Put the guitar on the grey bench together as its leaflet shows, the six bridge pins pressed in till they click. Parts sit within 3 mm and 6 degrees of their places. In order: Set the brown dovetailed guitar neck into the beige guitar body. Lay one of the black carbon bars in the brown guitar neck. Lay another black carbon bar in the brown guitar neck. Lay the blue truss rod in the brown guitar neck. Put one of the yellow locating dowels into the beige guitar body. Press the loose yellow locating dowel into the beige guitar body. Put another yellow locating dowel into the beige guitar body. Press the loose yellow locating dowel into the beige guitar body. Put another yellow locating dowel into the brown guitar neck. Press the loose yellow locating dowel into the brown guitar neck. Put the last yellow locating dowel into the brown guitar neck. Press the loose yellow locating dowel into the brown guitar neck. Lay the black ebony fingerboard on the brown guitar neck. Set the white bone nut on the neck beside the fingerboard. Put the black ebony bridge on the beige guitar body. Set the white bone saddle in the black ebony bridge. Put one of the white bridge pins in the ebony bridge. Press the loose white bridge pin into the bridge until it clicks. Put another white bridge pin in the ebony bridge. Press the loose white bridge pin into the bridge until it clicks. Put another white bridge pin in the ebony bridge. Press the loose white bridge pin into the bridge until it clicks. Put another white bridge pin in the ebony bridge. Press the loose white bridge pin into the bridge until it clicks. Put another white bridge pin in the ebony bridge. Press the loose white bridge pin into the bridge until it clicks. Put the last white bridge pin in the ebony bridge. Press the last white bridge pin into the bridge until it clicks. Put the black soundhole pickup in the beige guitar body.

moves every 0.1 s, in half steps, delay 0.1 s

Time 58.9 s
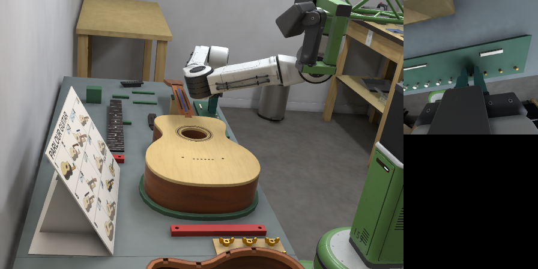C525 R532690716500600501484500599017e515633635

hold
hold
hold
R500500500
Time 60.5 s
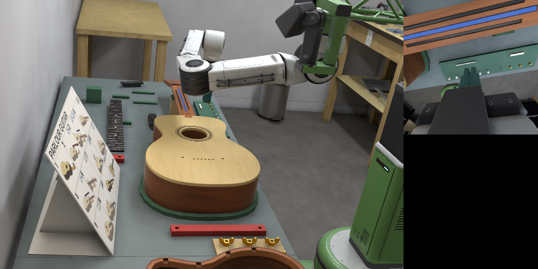C525 R523667682500600501484499599004e511618597

R485476374e538486370
R487482374e550492377
R492486374e560480377
R495492371e570456377
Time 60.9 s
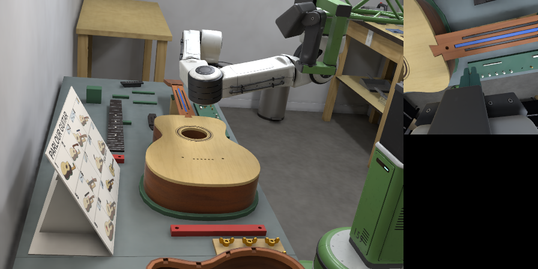C525 R519662655500600501484499599005e521615570

R502494371e585464377
R508496372e599486387
R512498374e608496400
R513498373e618496407
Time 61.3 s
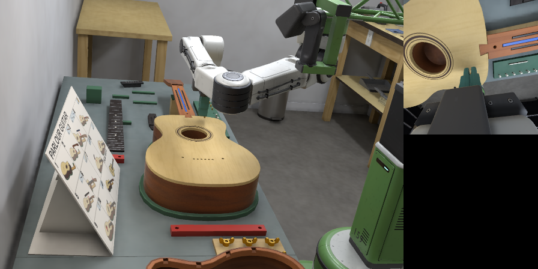C525 R520661628500600501484499599005e541610545

R515498372e628510417
R521498373e633512431
R526498377
R530496376497500500500e637510455
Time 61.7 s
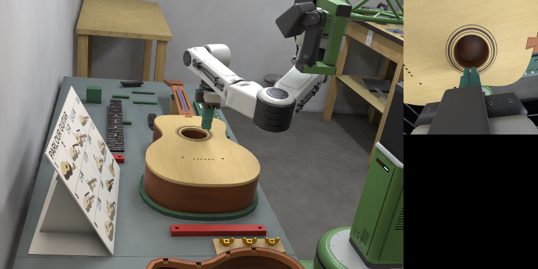C525 R524661602500600501484499599005e569612529

R533498377e636512468
R534498381
R529498402
R521498429
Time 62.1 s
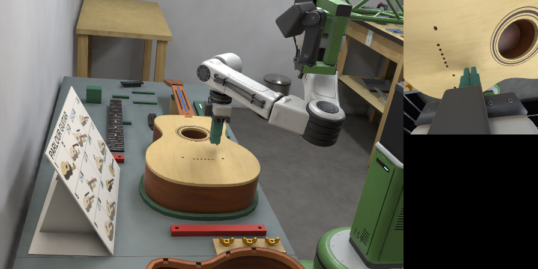C525 R530661576500600500484500599005e596613524

R511500463
R504500488
hold
hold
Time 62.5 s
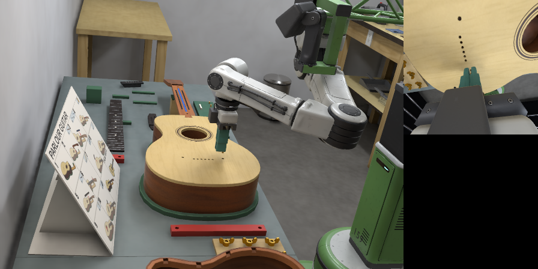C525 R532661570500600500484500599005e600613524

hold
hold
R498500501
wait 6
R503508500
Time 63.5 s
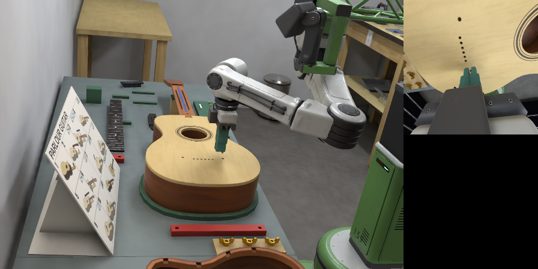C525 R532661570500600500484500599005e600613524

R503516500
R504520499
R504518499
R502514499
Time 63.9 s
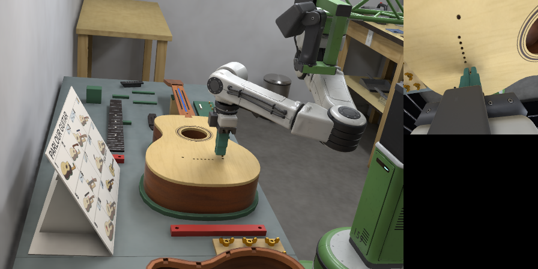C525 R533664570500600500484500599005e601616525

R500510500
R501506502
R501508502
hold
R500508500
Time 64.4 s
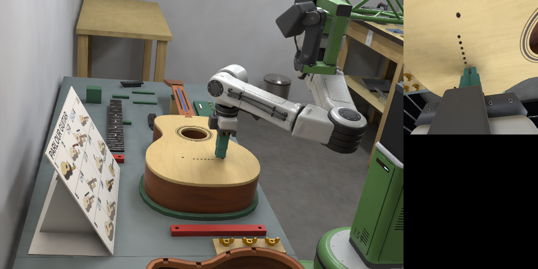C525 R533666569500600500484500599005e601616525

hold
R497508500
R498508501
hold
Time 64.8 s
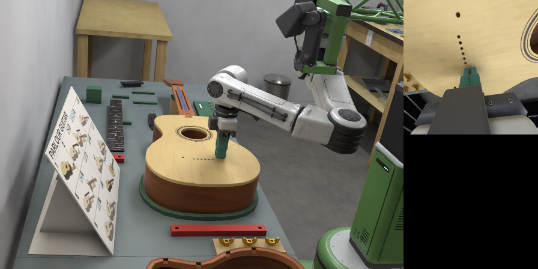C525 R533666569501600500484500599005e601616525

R500510503
hold
R500512500
hold
hold
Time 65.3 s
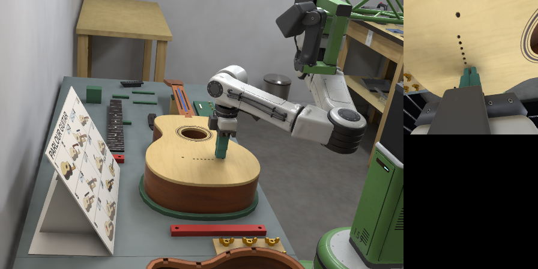C525 R533666569501600500484500599005e601616525

R501508502
R501504502
hold
R502504499
R499504498
R497504500
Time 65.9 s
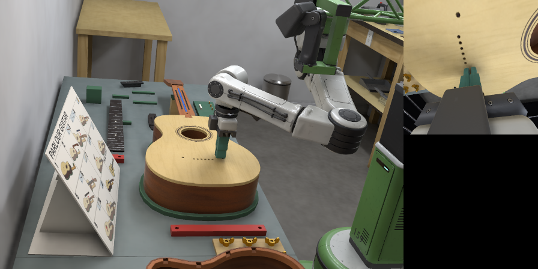C525 R533666569500600500484500599005e602617525

R497506502
R498506504
R500506503
R502506503
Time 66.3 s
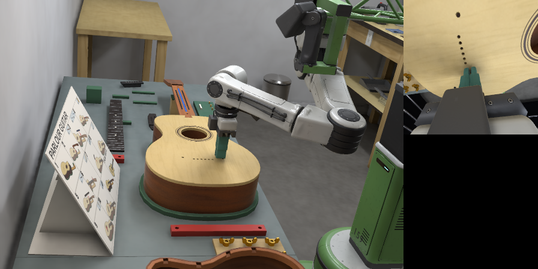C525 R533666569501600499484501599005e601616525

R501510502
R501512502
hold
hold
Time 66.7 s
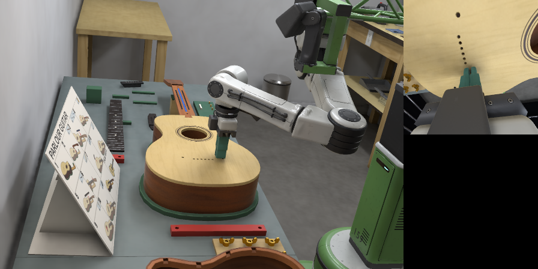C525 R533666569500600500484500599005e601617525

R500500500
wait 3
R500500500500500500510
R500500500500500500508
hold
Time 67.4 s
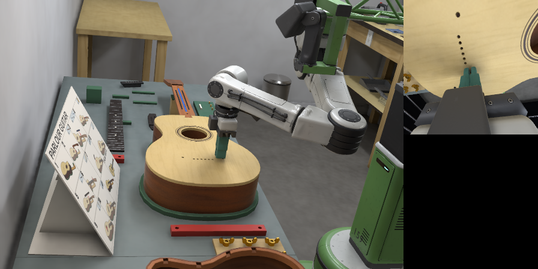C525 R533666569500600500484500599005e602617525

hold
R503496500
R511488502
R515484504500500500487
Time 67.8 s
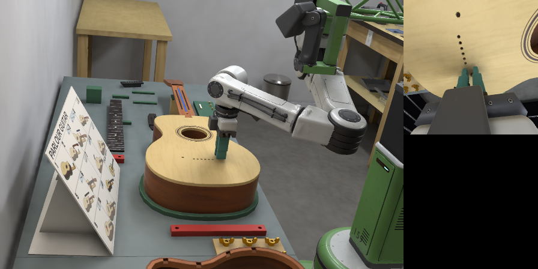C525 R533666569500600500484500599013e602616525

R510488503
R503496500
hold
R501502502
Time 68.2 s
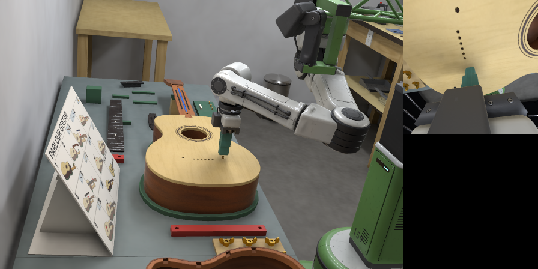C525 R535664570500600500484500599000e603616525

R501510502
R500516500
R502520499
R503522500
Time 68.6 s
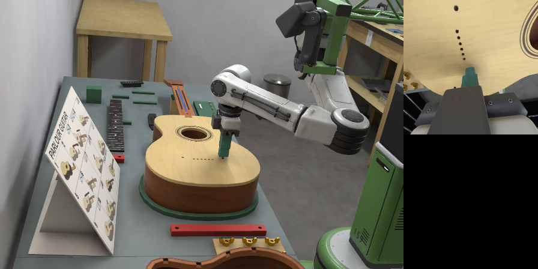C525 R535665570500600500484500599000e604617525

R501530502
R501530502
hold
hold
R501512502
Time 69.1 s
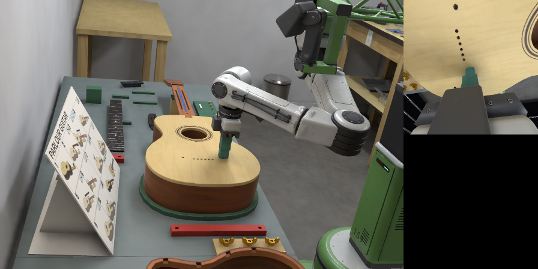C525 R535666570500600500484500599000e604618525

R499496506502500499517
R491476526e468472496
R480460555500500500500e432454494
R466468587
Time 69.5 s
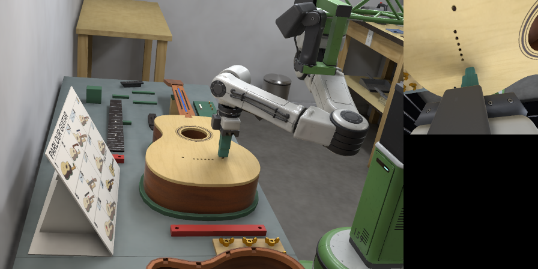C525 R534663574500600500484500599000e597613524

R457488609
R455500620
R456500622e351486541
R460500624e354478554
